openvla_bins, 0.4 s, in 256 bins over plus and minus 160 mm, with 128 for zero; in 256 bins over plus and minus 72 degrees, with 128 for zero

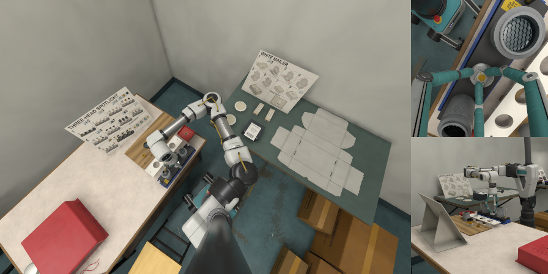R -197 181 920, 4 38 92, -81 -53 25, 22, tips 0 -18 200, 15 8 199, -15 8 199. Base. Camera 988, 0 -36 -93

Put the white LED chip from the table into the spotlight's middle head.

128 128 128 128 128 127 43 128 128 128 130 130 128 126 129 128 128 128 128
